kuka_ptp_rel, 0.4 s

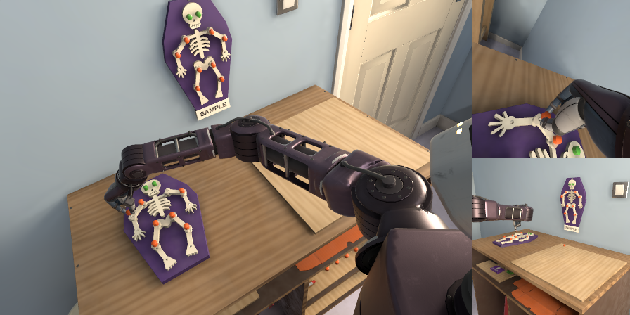R joints 75 49 -75 70 65 -56 25, 640 -307 61, 0 0 -100, 100 -2 0, 3, tips 13 27 105, 13 50 105, 5 37 60, -8 34 53, -18 33 48. Torso joints 605. Base. Camera 219 83 640, 17 -70 -69, -99 -11 -13

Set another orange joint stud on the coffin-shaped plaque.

PTP_REL {A1 -0.89, A2 -0.05, A3 -0.10, A4 -0.02, A5 -0.47, A6 0.89, A7 0.35}
GRIP(0.0)
SET_thumb({thumb_x -1.1, thumb_y -1.1, thumb_z 0.1})
